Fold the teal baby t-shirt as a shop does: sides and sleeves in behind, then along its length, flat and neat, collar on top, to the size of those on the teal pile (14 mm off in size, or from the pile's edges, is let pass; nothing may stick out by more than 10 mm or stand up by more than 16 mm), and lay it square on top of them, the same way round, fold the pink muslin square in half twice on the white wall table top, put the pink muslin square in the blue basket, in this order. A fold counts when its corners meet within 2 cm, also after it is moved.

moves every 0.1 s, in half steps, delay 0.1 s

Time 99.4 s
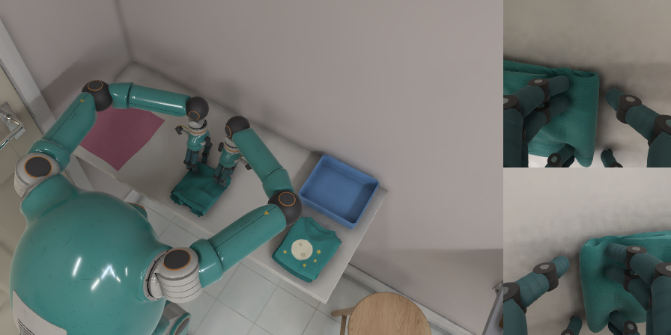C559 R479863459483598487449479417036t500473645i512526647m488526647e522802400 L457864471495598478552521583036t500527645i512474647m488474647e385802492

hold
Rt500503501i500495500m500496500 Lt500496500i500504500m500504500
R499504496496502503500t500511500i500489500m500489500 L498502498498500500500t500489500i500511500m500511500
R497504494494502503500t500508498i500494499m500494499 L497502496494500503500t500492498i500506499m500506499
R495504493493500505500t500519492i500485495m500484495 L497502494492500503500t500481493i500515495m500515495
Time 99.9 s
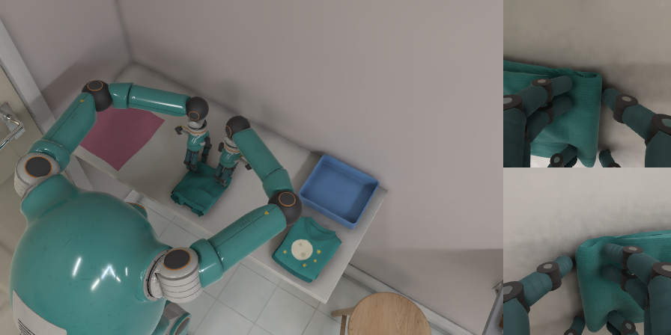C559 R479863459482597486448478417025t500479645i512521647m488521647e522802399 L457865471495597477552522583025t500521645i512479647m488479647e385802492

R497502494493500505500t500529485i500477490m500476490 L497500494494500503500t500471485i500524490m500524490
R497500494494500503500t500528485i500476490m500476490 L497500494494500503500t500471485i500524490m500525490
R497500494494500503500t500520489i500481492m500481492 L497500494494500503500t500479489
R497502494494500503500i500481492 L497502496495500505500i500520492m500520492
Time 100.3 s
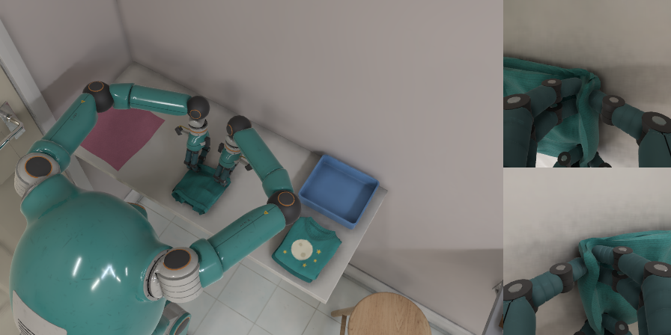C559 R478863457479596481449473418002t500492640i512512644m488512644e521803400 L456864469493596473551527582003t500508641i512488644m488488644e386802492

R497502494494500503500t500520489m500481491 L497500496495500505500
R497500496496500503500 L497500496t500481490i500519492m500518492
Rt500519490i500482492m500482492 Lt500483492i500517493m500517493
R500500498t500518491i500483493 L498502498t500485493i500514494m500514494
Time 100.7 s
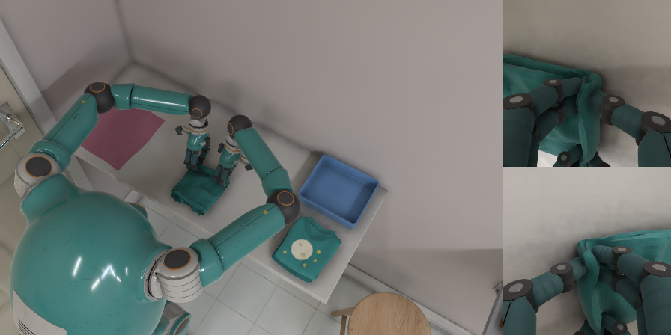C559 R477863457477595478450469419002t500492641i512512644m488512644e521803401 L455864469490595470550531581003t500509641i512489645m488489645e387803492

Rt500517491i500484493m500483493 Lt500488495i500513495m500513495
Rt500515493i500485494m500484494 Lt500490496i500511496m500511496
Rt500513494i500486495m500486495 Lt500492497i500509497m500509497
Rt500515493i500485494m500484494 Lt500490496i500510496m500510496
Rt500521488i500480491m500479490 Lt500481490i500518492m500518492
R500502500t500523486i500479489m500478489 Lt500476486i500522490m500522489
Ri500478489 Lt500476485i500523489m500523488
Rt500523486
R500498500 L500498500t500476485e500492500
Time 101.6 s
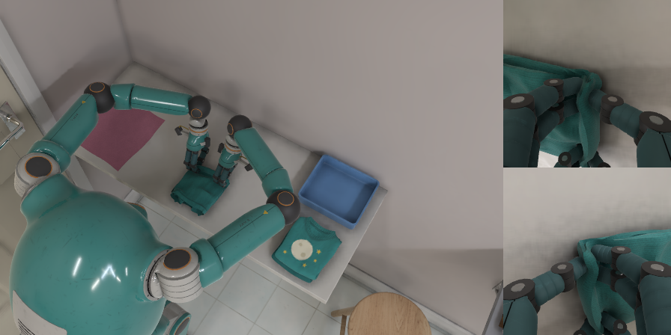C559 R477863456477595478450469419002t500492642i512511645m488511645e521803400 L455864469490595470550531581003t500508642i512489645m488489645e386803492

R500496500 L500494500e498490502
R500490500502500498500e504488499 L500490500502500498500e496490503
R500486498e506486497 L500488500
R500478498504500497500e505484495 L500480500504500497500
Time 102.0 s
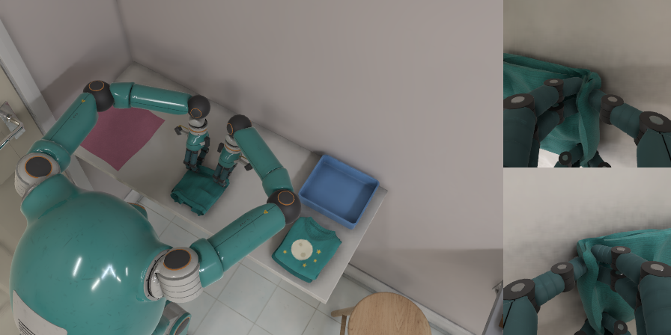C559 R477862456478595479450470419002t500492642i512511645m488511645e521802400 L455863468491595471550530581003t500508642i512489645m488489645e386802492

R500480498504500499500e505488495 L497480496
R500474498504500499500 L499472496504500497500
R497472496504500497500 L497472496504500497500
R495468495506500497500 L497468494506500497500
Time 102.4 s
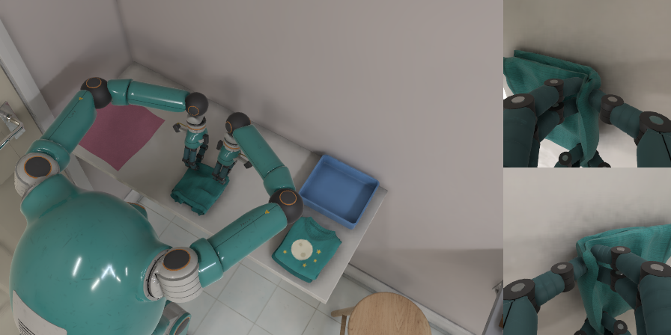C559 R477857456479596481449473418002t500492642i512511645m488511645e522799399 L455858468493596473551527582003t500508642i512489645m488489645e385799493

R495466493506500497500 L495466493506500497500
R494462491506500497500 L494462491506500497500
R494462489506500497500 L492462491506502497500
R492462489505500495500m500478489 L492460489506502497500
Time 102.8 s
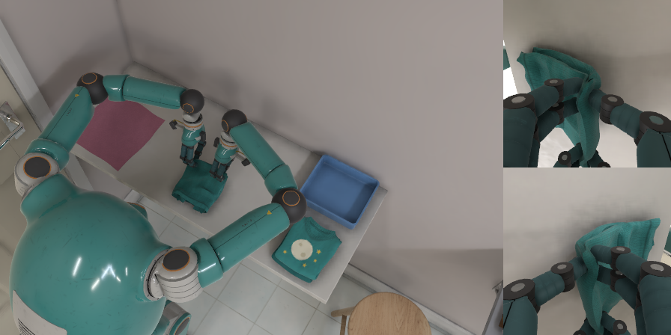C559 R476849454481597486449478417002t500492642i512511645m488511645e524795398 L454850466495597477551522583003t500508642i512489645m488489645e384795494

R492462489505500495500 L492462489506500497500
R495476493 L495476493504500497500
R499492496
hold
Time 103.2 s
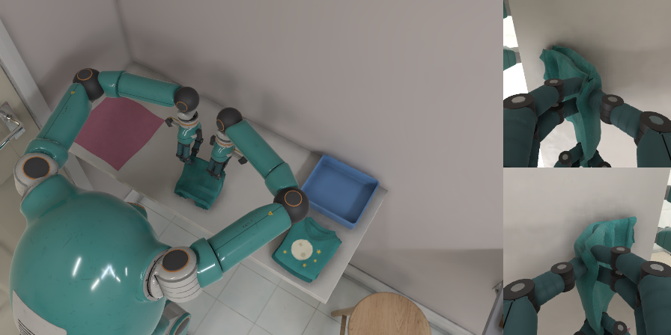C559 R475843452484598489448482416002t500492642i512511645m488511645e525791396 L453844465497598480552518583003t500508642i512489645m488489645e382791494

hold
hold
hold
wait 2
R495484493504500499500 L497482492504500497500
